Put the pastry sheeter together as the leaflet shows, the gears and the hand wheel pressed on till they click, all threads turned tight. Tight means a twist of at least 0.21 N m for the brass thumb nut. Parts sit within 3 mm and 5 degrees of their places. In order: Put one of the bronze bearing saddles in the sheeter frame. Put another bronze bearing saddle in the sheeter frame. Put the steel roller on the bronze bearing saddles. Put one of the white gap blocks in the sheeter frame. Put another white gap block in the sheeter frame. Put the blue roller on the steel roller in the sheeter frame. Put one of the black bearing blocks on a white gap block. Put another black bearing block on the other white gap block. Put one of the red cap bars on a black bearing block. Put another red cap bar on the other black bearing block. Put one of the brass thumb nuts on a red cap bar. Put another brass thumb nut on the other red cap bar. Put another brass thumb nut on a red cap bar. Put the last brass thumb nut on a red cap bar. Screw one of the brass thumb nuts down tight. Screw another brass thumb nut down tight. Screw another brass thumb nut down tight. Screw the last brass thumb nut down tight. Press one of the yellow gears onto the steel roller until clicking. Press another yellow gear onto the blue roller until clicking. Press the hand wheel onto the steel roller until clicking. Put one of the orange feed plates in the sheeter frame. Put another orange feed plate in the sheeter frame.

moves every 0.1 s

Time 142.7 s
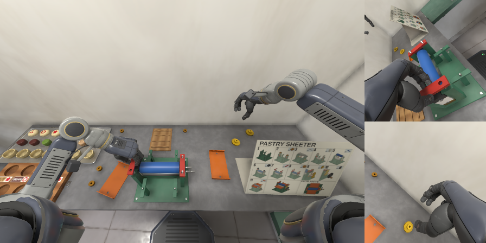C548 R566598349500600500483500599041t515519625i524574626m506575626r490540566l479539559e622558265 L447623304501600500400501500016t515471624i524440625m507440626r490457556l478458551e387608249 E500548

hold
hold
hold
L501500501502501500500
L502501502502502499500
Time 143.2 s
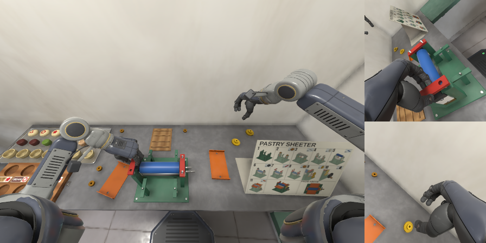C548 R566598349500600500483500599041t515519625i524574626m506575626r490540566l479539559e622558265 L447623304501600501400501501016t516471625i524440625m507440626r490457556l478458551e387608249 E500548

L502502501501502499500
L501504500501501499500
L500505499
L499504499
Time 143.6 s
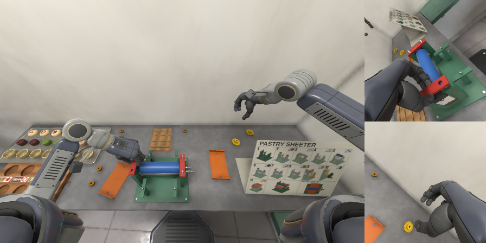C548 R566598349500600500483500599041t515519625i524574626m506575626r490540566l479539559e622558264 L448625304502600502400502503016t516471625i524440625m507440626r490457556l478458551e388609248 E500548

L500502499
hold
hold
hold
L499505499
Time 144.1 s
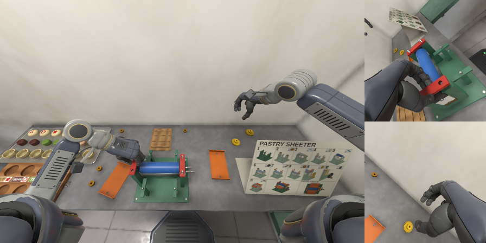C548 R566598349500600500483500599041t515519625i524574626m506575626r490540566l479539559e622558264 L448626305502600502400502503016t516471625i524440625m507440626r490457556l478458551e388609248 E500548

L499510498
L500511498
L500509499
L500506499
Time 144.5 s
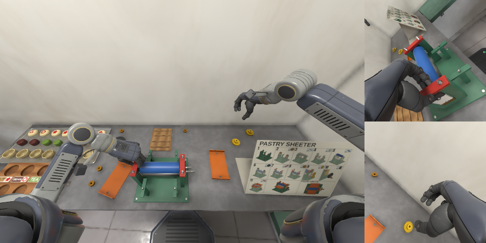C548 R566598349500600500483500599041t515519625i524574626m506575626r490540566l479539559e622558265 L448630304502600502400502503016t516471625i524440625m507440626r490457556l478458551e390612246 E500548

hold
hold
Lt502485496i499507498m499508497
Lt501500500i500501500m500501500
Lt500501500i500498500m500499500
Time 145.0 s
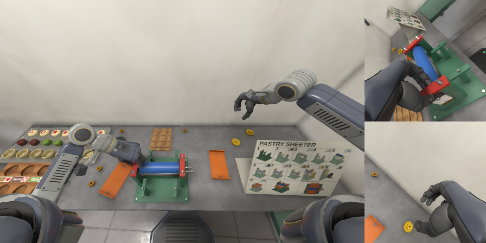C548 R566598349500600500483500599041t515519625i524574626m506575626r490540566l479539559e621558265 L448631304502600502400502503017t516472625i525439626m507440626r490457556l478458551e390612245 E500548

Lt500502500i500497500m500497500
Lt500503500i500496500m500496500
Lt500506500i500492500m500490500r500501502l500501501
Lt499511500i499487500m500486500r501503503l501503503
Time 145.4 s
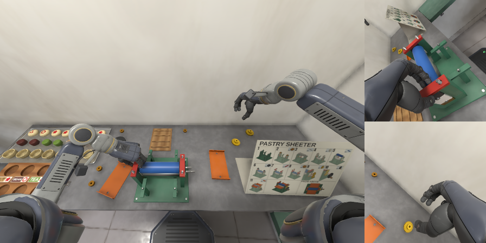C548 R566598349500600500483500599041t515519625i524574626m506575626r490540566l479539559e622558264 L448631304502600502400502503026t516476625i525435626m507435626r490457556l478458551e390612245 E500548

Lt499508499m499488499r500501505l500501504
Lt499504499m499494499r500501504l501501503
Lr500499505l501500506
Lr500501505
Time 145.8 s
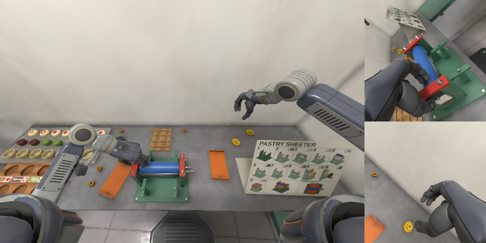C548 R566598349500600500483500599041t515519625i524574626m506575626r490540566l479539559e621558265 L448631304502600502400502503044t515483624i524424626m506424625r490459561l479460556e390612245 E500548

Lr500501504
Lr500501503
hold
hold
hold
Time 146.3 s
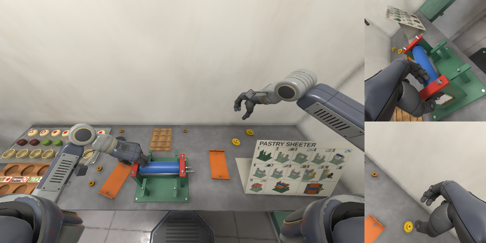C548 R566598349500600500483500599041t515519625i524574626m506575626r490540566l479539559e622558265 L448631304502600502400502503044t515483624i524424626m506424625r490460566l479460559e390612245 E500548

L500494499
L500484499
L496473500
L490465501e484479515
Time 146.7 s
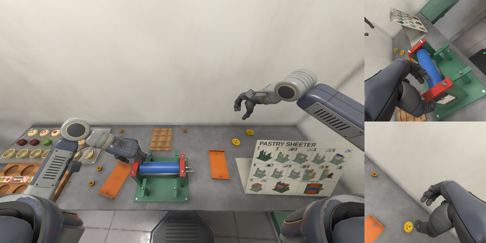C548 R566598349500600500483500599041t515519625i524574626m506575626r490540566l479539559e621558265 L446622305502600503400502503044t515483624i524424626m506424625r490460566l479460559e388609248 E500548

L477475503e483477505
L459498505499500500500e485480487
L448519507e492489479
L446531508499499501500e499499482
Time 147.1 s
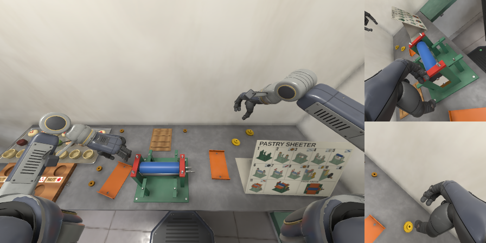C548 R566598349500600500483500599041t515519625i524574626m506575626r490540566l479539559e622558265 L428624308502600502400502502044t515483624i524424626m506424625r490460566l479460559e382601245 E500548

L447537508e502503488
L448538508e501502493
L449537508e499499499
L449536507500500501500e498497505
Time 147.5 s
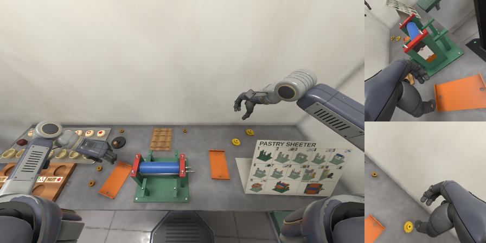C548 R566598349500600500483500599041t515519625i524574626m506575626r490540566l479539559e622558264 L406641312502600501400502502044t515483624i524424626m506424625r490460566l479460559e383602241 E500548

L450535507e497496510
L452534507500500501500e497495515
L457531507e497494518
L464526506500499502500
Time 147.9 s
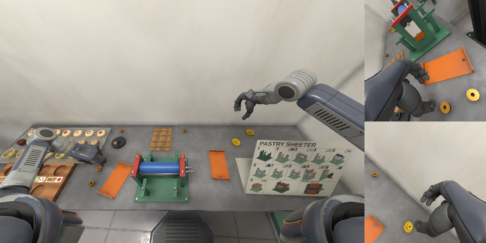C548 R566598349500600500483500599041t515519625i524574626m506575626r490540566l479539559e622558264 L386655315501600500400501501044t515483624i524424626m506424625r490460566l479460559e382600247 E500548

L474522503
L486520501500500501500
L494515500
L498507500
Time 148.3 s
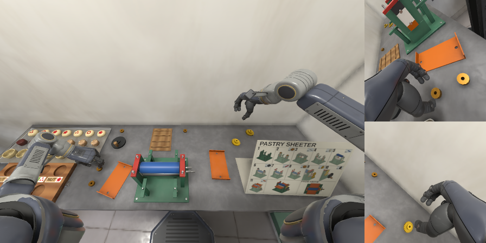C548 R566598349500600500483500599041t515519625i524574626m506575626r490540566l479539559e622558264 L380663316500600500400500501044t515483624i524424626m506424625r490460566l479460559e382600252 E500548

hold
L501499499
hold
L501503499
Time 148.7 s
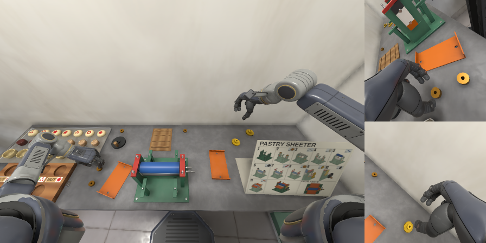C548 R566598349500600500483500599041t515519625i524574626m506575626r490540566l479539559e622558264 L380663316500600500400500501044t515483624i524424626m506424625r490460566l479460559e382600252 E500548

L501510499
L501515499
L501518499
L501518499
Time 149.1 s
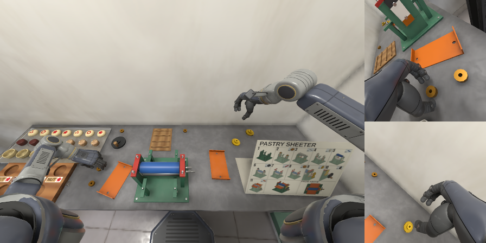C548 R566598349500600500483500599041t515519625i524574626m506575626r490540566l479539559e622558264 L380670316500600500400500501044t515483624i524424626m506424625r490460566l479460559e384602254 E500548

L501515499
L501509499
L501503499501500500500
L500500499
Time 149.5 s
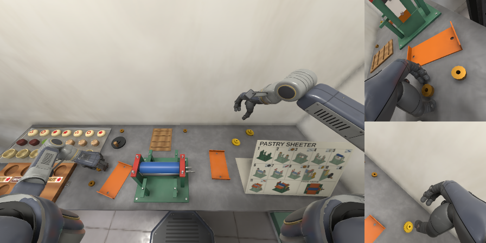C548 R566598349500600500483500599041t515519625i524574626m506575626r490540566l479539559e622558264 L380674316500600500400500501044t515483624i524424626m506424625r490460566l479460559e385604255 E500548

hold
hold
Lt500492500i500509499m500508500
Lt500488500i500513499m500512500
Li500512500m500512500
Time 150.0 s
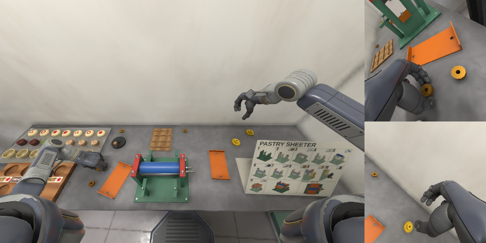C548 R566598349500600500483500599041t515519625i524574626m506575626r490540566l479539559e622558264 L380674316500600500400500501031t515477624i524431625m506430625r490460566l479460559e385604255 E500548

Lt500490500i500511500m500512500
Lt500491500i500504500m500505500
Lt501497499i500501499m500502499
Lt502486495i499505497m500505496r500500497l500500498
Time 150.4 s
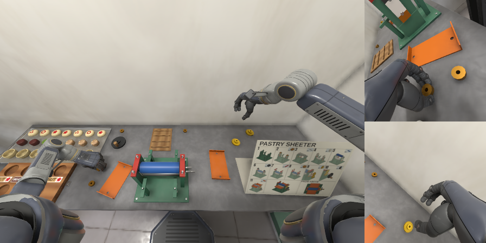C548 R566598349500600500483500599041t515519625i524574626m506575626r490540566l479539559e622558264 L380674316500600500400500501021t515473625i524437626m506436626r490460566l479460559e385604255 E500548

Lt503476491i498511496m499511494
L501494499t503474490i498512496m499513494r500500497l500500497
L501483499t502474491i498513496m499514495r500500497e494493496
L501471499m500514494r500500497l501499498
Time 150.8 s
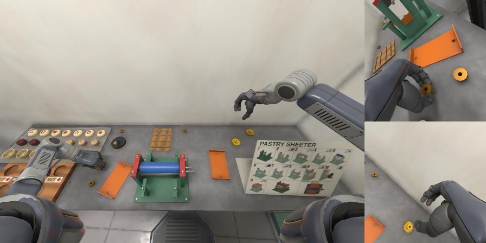C548 R566598349500600500483500599041t515519625i524574626m506575626r490540566l479539559e622558264 L380669316500600500400500501018t515471624i524438625m506437625r490460562l479460556e384602253 E500548

L503461498t502475491r500500497l501499498
L510453498r500500497l501499498
L519446498e492489488
L530447498r500499497l500500498e494491489
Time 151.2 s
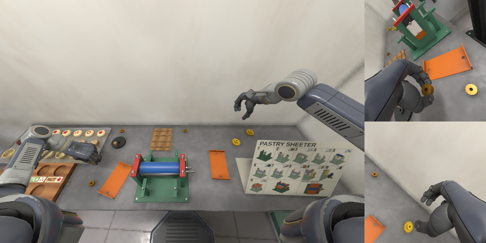C548 R566597349500600500483500599041t515519625i524574626m506575626r490540566l479539559e622558264 L386648316500600501400500501018t515471624i524438625m507437625r490460559l479459554e381598248 E500548

L542454497e498497491
L551462497l500500498e501502495
L557469497e503505499
L560474496r499499499l500499499e503506504
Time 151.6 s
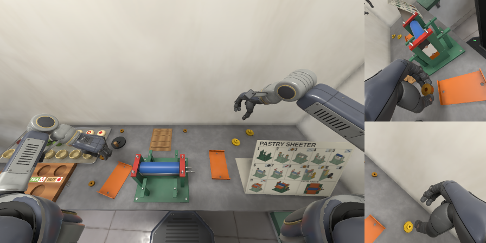C548 R566598349500600500483500599041t515519625i524574626m506575626r490540566l479539559e622558265 L409632315499600501400499501018t515471624i524438625m507437625r490459557l479459552e380599245 E500548

L561476496e503505509
L560477496e503503515
L558477497r500499499l500500499e502500520
L553479496e502498522
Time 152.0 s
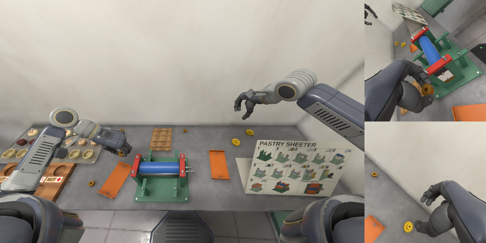C548 R566597349500600500483500599041t515519625i524574626m506575626r490540566l479539559e622558265 L434622313499600500400499501018t515471624i524438625m507437625r490458556l478458551e381599251 E500548

L545483496e503497523
L533492497e504500517
L520506499e505505508
L509511499
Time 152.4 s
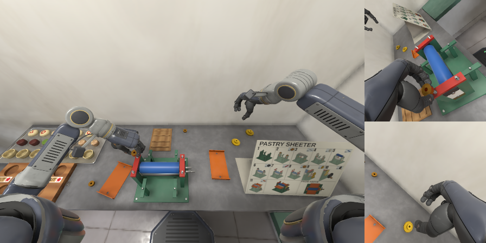C548 R566598349500600500483500599041t515519625i524574626m506575626r490540566l479539559e621558264 L447622313500600500400500501018t515471624i524438625m507437625r490458556l478459551e383600257 E500548

L503506499
hold
hold
L498502498501500499500
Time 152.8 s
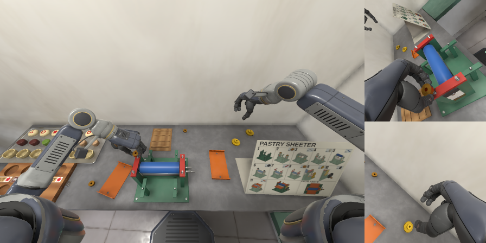C548 R566598349500600500483500599041t515519625i524574626m506575626r490540566l479539559e622558264 L447622313500600500400500501018t515471624i524438625m507437625r490458556l478459551e383601257 E500548

L498504498
L499505499501500500500
L499505499
L499505499
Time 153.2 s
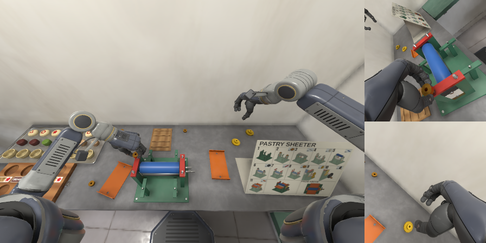C548 R566598349500600500483500599041t515519625i524574626m506575626r490540566l479539559e622558264 L447625312501600502400501501018t515471624i524438625m507437625r490458556l478459551e384602255 E500548

L500505499
L500506499
L500507499
hold
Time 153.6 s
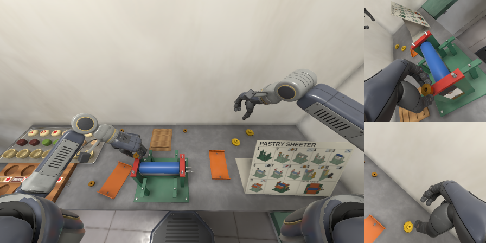C548 R566598349500600500483500599041t515519625i524574626m506575626r490540566l479539559e621558264 L447627313501600502400501501018t515471624i524439625m507437625r490458556l478459551e385604254 E500548

Lt504474490r500499500
L499502499
hold
R498500499t500498500i500502500m500501500 Lt502480494i498509498m499511496
R492506501500503500500 Lt501493498i499503499m499504499
R483514504500505500500 Lt500501500i500499500m500499500
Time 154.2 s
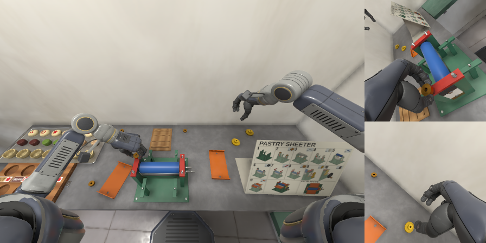C548 R564600350500600499486500599043t515517624i524576626m506576626r490540566l479539559e621558266 L447627313501600502400501501019t515472624i524438625m507436625r490457556l478459551e385604254 E500548

R474521507500508500500 Lt500502500i500498500m500498500
R468527510500510500500 Lt500503500i500497500m501497500
R461533511500512500500 Lt500504500i500496500m500496500
R457537512501514499500e470511547 L500498499t500507500i500491500m500492500r500502503l500501503
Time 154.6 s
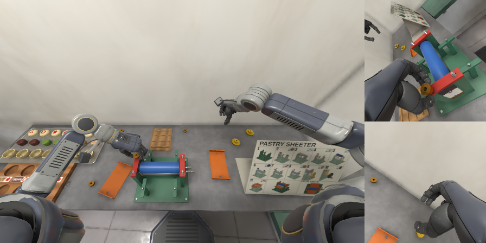C548 R549613355499600499502501600044t515517624i524576626m506576626r490540566l479539559e615562280 L447628313500600502400500501027t515475624i524434625m507432625r490457556l478459551e385604254 E500548

R454539513501515499500e461515550 L500493498t500505500m499494500r500501503
R453540514501516500500e455522547 L500488498r500502507l501502506
R453541514501516500500e451523542 L500486499r500501504l501501503
R453541513500515500500e445524537 L500487499i499500500
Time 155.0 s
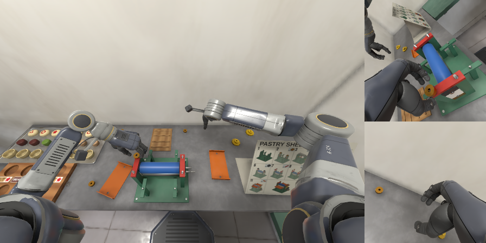C548 R531629361500600500523500597044t515517624i524576626m506576626r490540566l479539559e596570300 L447624312501600502400500501037t515479624i524427625m506427625r490459562l479461556e384602255 E500548

R454541513500515500500e442526530 L500491499r500500502l500500502
R455539513501515500500e441524523
R459535511501513500500e444520516 Lr500500502
R466531511501511500500e449517510 L501500498r500500502l500500502
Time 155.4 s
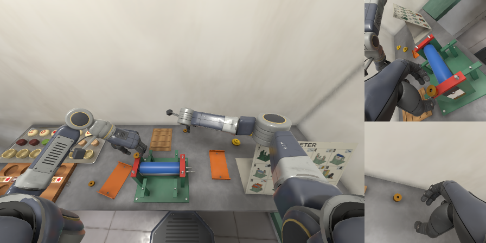C548 R510648367501600500545500589044t515517624i524576626m506576626r490540566l479539559e571580310 L447622312501600502400501501037t515480624i523427625m506427625r490459564l478461558e384601256 E500548

R476525516501508500500e458512505
R485521521501505501500e465508503 Lr500500502
R494517527500503501500 Ll501500501
R500516529
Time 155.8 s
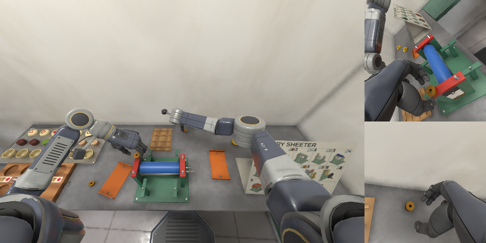C548 R504657378500600499552500586044t515517624i524576626m506576626r490540566l479539559e555584312 L447622312501600502400501501037t515480624i523427625m506427625r490459566l479461560e384601256 E500548

R502516522
R502516512
R501510504
hold
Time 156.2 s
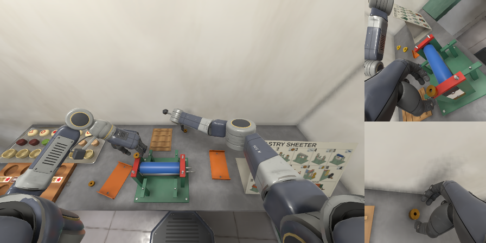C548 R504663383500600499551500586044t515517624i524576626m506576626r490540566l479539559e549587311 L447622312501600502400501501037t515480624i523427625m506427625r490459566l479461560e384601256 E500548

R502499499501500500500
R502499499
hold
hold
L502499499
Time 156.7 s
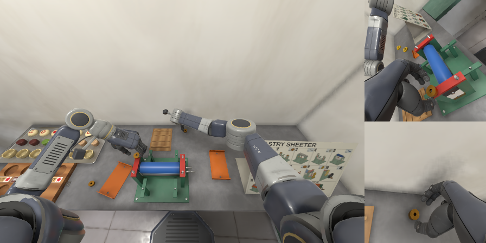C548 R504663383500600500551500586044t515517624i524576626m506576626r490540566l479539559e549587311 L447622312501600502400501501037t515480624i523427625m506427625r490459566l479461560e384601256 E500548

R502499499
hold
hold
hold
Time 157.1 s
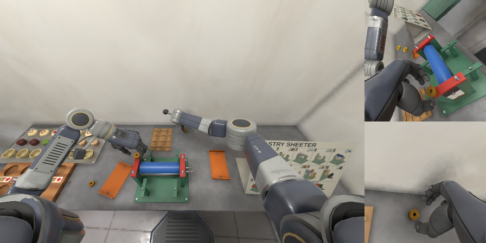C548 R505663383500600500551500586044t515517624i524576626m506576626r490540566l479539559e549587311 L447622312501600502400501501037t515480624i523427625m506427625r490459566l479461560e384601256 E500548

R501506499
R500514499
R500518498
R500519499
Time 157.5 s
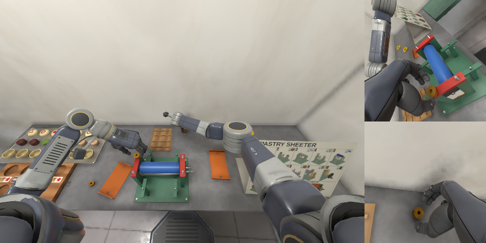C548 R504669383500600500551500586044t515517624i524576626m506576626r490540566l479539559e547590310 L447622312501600502400501501037t515480624i523427625m506427625r490459566l479461560e384601256 E500548

R501517499
R501513498
R501506499
hold
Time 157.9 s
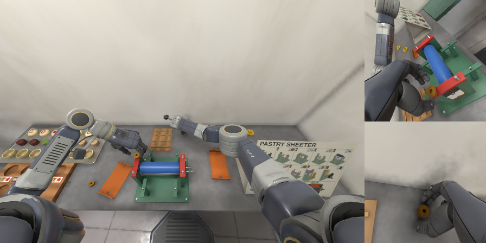C548 R504674383500600500551500586044t515517624i524576626m506576626r490540566l479539559e544593309 L447622312501600502400501501037t515480624i523427625m506427625r490459566l479461560e384601256 E500548

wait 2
Rt500509500i500491500m500491500
Rt500513500i500487500m500487500
Rt500512500i500487500m500487500
Rt500511500i500488500m500488500
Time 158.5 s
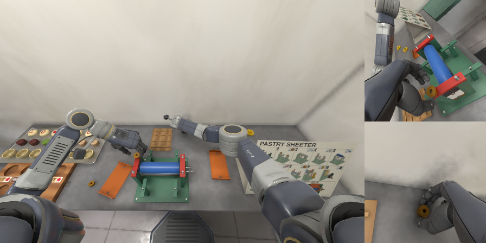C548 R504674383500600500551500586023t515527625i524565626m506565626r490540566l479539559e543593309 L447622312501600502400501501037t515480624i523427625m506427625r490459566l479461560e384601256 E500548

Rt500499500i500493500m500499499
Rt501510497i499495498m500495497r500500499
Rt502522492i498492496m499491494r500500497l500500498
Rt503528490i497491496m499489495l501500497
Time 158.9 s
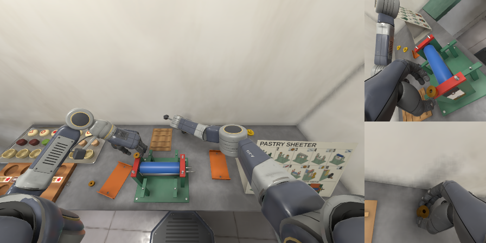C548 R504674383500600500551500586020t515527625i524562626m507563625r490540565l478539559e543593309 L447622312501600502400501501037t515480624i523427625m506427625r490459566l479461560e384601256 E500548

R501494499t502521493i498492497m499491496r500500497
R501484498t502519494i498490497r500500497l501501498
R501479493r500500497l501501498e514489505
R501480485t502519494i498489496m500490496r500500497l500500498e518490505
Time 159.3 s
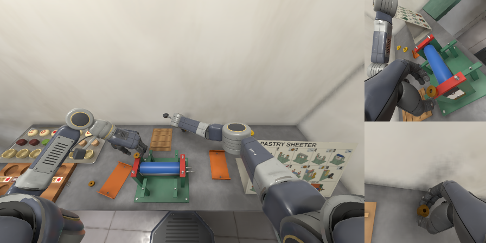C548 R504669382500600500551500586019t515529624i524563626m506563625r490540561l479540555e547590310 L447622312501600502400501501037t515480624i523427625m506427625r490459566l479461560e384601256 E500548

R502481477t502521493i498488496m500489496r500500497l500500498e523493503
R502481471t502524491i498487495m500488495l500500498e524494502
R501476473t503527490i498486495m500487495r500501498l500501498e520491502
R501469482l500501498
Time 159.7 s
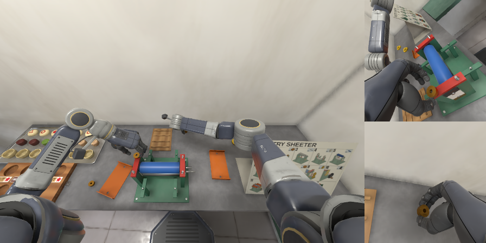C548 R504660372500600501551499586019t515529624i524563625m506563625r491540558l479540553e557587311 L447621312501600502400501501037t515480624i523427625m506427625r490459566l479461560e384601256 E500548

R500461488500498500500
R500455489499496500500m499486494r499501499l500501499
R500455481499491500500e520478503
R498462467500483500500e527480500
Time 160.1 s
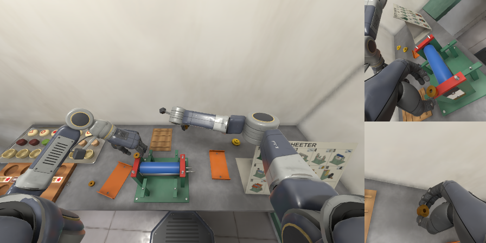C548 R504642365500600500545500589019t515529624i524563625m506563625r490541557l478542551e565579312 L447622312501600502400501501037t515480624i523427625m506427625r490459566l479461560e384601256 E500548

R497470454500477500500r500501499e533487495
R497475447499473500500e532488493
R497477443499471500500e532488491
R496477442500470500500e528487491
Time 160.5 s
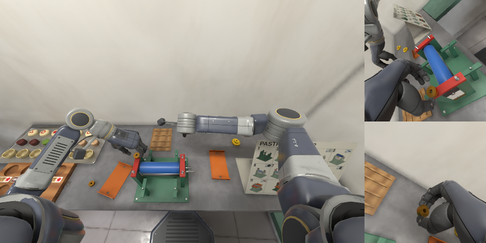C548 R502630344500600501508499600019t515529624i524563625m506563625r490542556l478542551e578573310 L447622312501600502400501501037t515480624i523427625m506427625r490459566l479461560e384601256 E500548

R496478443500470500500e524487491
R496480446499472500500e520487492
R496482451499475500500e516490493
R496485457499478500500e512491495
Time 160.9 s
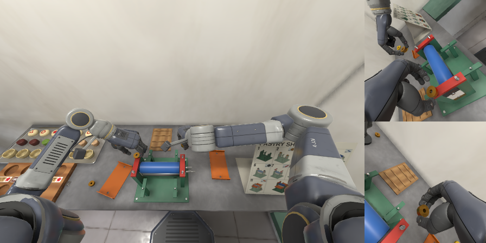C548 R500621321500600501467499594019t515529624i524563625m506563625r490542556l478542551e587568306 L447622312501600502400501501037t515480624i523427625m506427625r490459566l479461560e384601256 E500548

R497494469499483500500
R498506481499490500500
R499510491500496501500
R500506496
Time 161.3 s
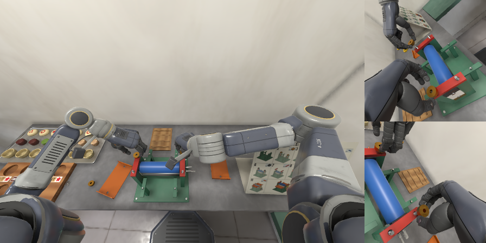C548 R499621312500600501451499587019t515529624i524563625m506563625r490542556l478542551e589567305 L447621312501600502400501501037t515480624i523427625m506427625r490459566l479461560e384601257 E500548

R500501499499499500500 L501500499
hold
R501499499500500500500
R500500499501500500500
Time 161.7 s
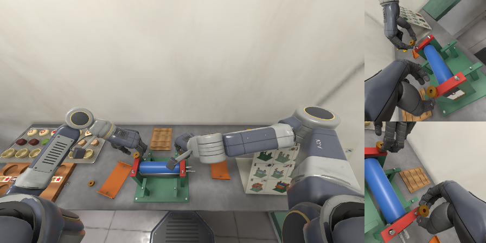C548 R499622312500600500450500587019t515529624i524563625m506563625r490542556l478542551e590568305 L447621312501600502400501501037t515480624i523427625m506427625r490459566l479461560e384601257 E500548

R499502499503500498500
R499504498
R500504499
R501505499
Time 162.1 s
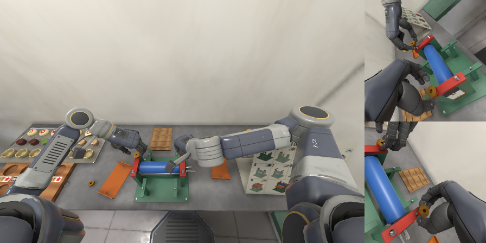C548 R499623312502600502450499587019t515529624i524563625m506563625r490542556l478542551e588568306 L447621312501600502400501501037t515480624i523427625m506427625r490459566l479461560e384601257 E500548

R501505499
R501506499
R501507498
R501506499
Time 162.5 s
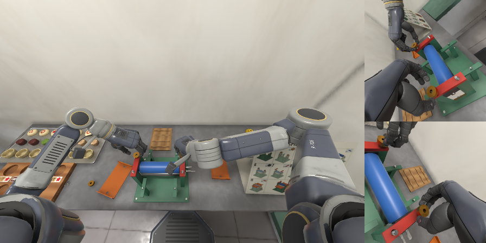C548 R499626312502600502450499587019t515529624i524563625m506563625r490542556l478542551e588570306 L447621312501600502400501501037t515480624i523427625m506427625r490459566l479461560e384601257 E500548

hold
hold
Rt502521493i498489496m499490496r500501500 L500489499t500503500i500496500m500496500
Rt500507498i499496499m500497499 L499480501500498500500e495487506
